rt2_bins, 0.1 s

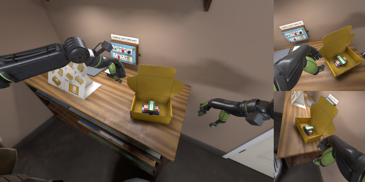R 415 -229 176, -5 17 -98, 80 60 6, 41, tips 15 17 125, 21 74 125, 4 73 125, -13 74 121, -27 77 109. L 505 177 271, -1 -41 -91, -100 7 -2, 28, tips 15 -25 124, 21 -68 125, 4 -68 125, -12 -69 122, -27 -70 109. Base. Head 12 43. Camera 104 17 586, 71 15 -69, 20 -98 0

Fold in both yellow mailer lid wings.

0 146 130 138 137 133 116 172 128 126 128 128 126 128 128 126 128 128 126 128 129 130 129 141 140 121 121 129 132 182 128 128 128 128 128 128 128 128 128 128 128 128 128 128 128 128 128 128 128 128
